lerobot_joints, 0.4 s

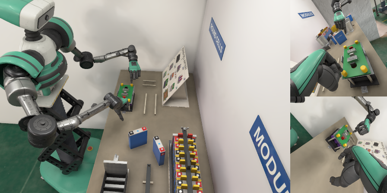R joints 70 54 -87 109 93 -45 -55, 428 -83 932, 25 3 -97, -12 99 0, 39, tips 15 9 124, 15 84 126, 6 44 74, -10 40 66, -22 39 60. L joints 18 24 8 87 78 -98 -70, 447 241 922, -2 -34 -94, -26 91 -32, 0, tips 21 -44 80, 18 -48 125, 6 -44 74, -10 -41 66, -22 -39 60. Torso joints 337. Base. Camera 594 -916 1785, -4 76 -65, 100 6 1
{"right_j1.pos": 70.2, "right_j2.pos": 54.3, "right_j3.pos": -86.7, "right_j4.pos": 109.3, "right_j5.pos": 92.5, "right_j6.pos": -45.0, "right_j7.pos": -55.1, "right_grip.pos": 41, "right_thumb_x.pos": 15.2, "right_thumb_y.pos": 9.3, "right_thumb_z.pos": 124.4, "right_index_x.pos": 14.9, "right_index_y.pos": 83.7, "right_index_z.pos": 125.7, "right_middle_x.pos": 5.9, "right_middle_y.pos": 43.6, "right_middle_z.pos": 74.5, "right_ring_x.pos": -10.2, "right_ring_y.pos": 40.4, "right_ring_z.pos": 65.9, "right_little_x.pos": -21.7, "right_little_y.pos": 38.6, "right_little_z.pos": 59.9, "left_j1.pos": 17.5, "left_j2.pos": 23.9, "left_j3.pos": 8.3, "left_j4.pos": 86.6, "left_j5.pos": 78.1, "left_j6.pos": -97.7, "left_j7.pos": -69.8, "left_grip.pos": 0, "left_thumb_x.pos": 21.1, "left_thumb_y.pos": -43.9, "left_thumb_z.pos": 80.3, "left_index_x.pos": 17.7, "left_index_y.pos": -47.6, "left_index_z.pos": 124.5, "left_middle_x.pos": 5.9, "left_middle_y.pos": -43.6, "left_middle_z.pos": 74.3, "left_ring_x.pos": -9.7, "left_ring_y.pos": -40.6, "left_ring_z.pos": 66.0, "left_little_x.pos": -22.1, "left_little_y.pos": -38.9, "left_little_z.pos": 59.9, "t1.pos": 337.0, "forward.pos": 0.0, "left.pos": 0.0, "turn_left.pos": 0.0}

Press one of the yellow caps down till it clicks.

{"right_j1.pos": 70.2, "right_j2.pos": 54.3, "right_j3.pos": -86.7, "right_j4.pos": 109.3, "right_j5.pos": 92.5, "right_j6.pos": -45.0, "right_j7.pos": -55.0, "right_grip.pos": 41, "right_thumb_x.pos": 15.1, "right_thumb_y.pos": 9.4, "right_thumb_z.pos": 124.4, "right_index_x.pos": 14.9, "right_index_y.pos": 83.9, "right_index_z.pos": 125.7, "right_middle_x.pos": 5.9, "right_middle_y.pos": 43.7, "right_middle_z.pos": 74.5, "right_ring_x.pos": -10.2, "right_ring_y.pos": 40.3, "right_ring_z.pos": 65.4, "right_little_x.pos": -21.4, "right_little_y.pos": 38.6, "right_little_z.pos": 59.9, "left_j1.pos": 17.1, "left_j2.pos": 23.5, "left_j3.pos": 8.2, "left_j4.pos": 85.1, "left_j5.pos": 78.3, "left_j6.pos": -96.9, "left_j7.pos": -72.4, "left_grip.pos": 0, "left_thumb_x.pos": 20.7, "left_thumb_y.pos": -44.6, "left_thumb_z.pos": 80.6, "left_index_x.pos": 17.4, "left_index_y.pos": -48.3, "left_index_z.pos": 125.0, "left_middle_x.pos": 5.9, "left_middle_y.pos": -43.6, "left_middle_z.pos": 74.2, "left_ring_x.pos": -9.9, "left_ring_y.pos": -39.9, "left_ring_z.pos": 66.7, "left_little_x.pos": -21.8, "left_little_y.pos": -39.1, "left_little_z.pos": 59.5, "t1.pos": 337.0, "forward.pos": 0.0, "left.pos": 0.0, "turn_left.pos": 0.0}
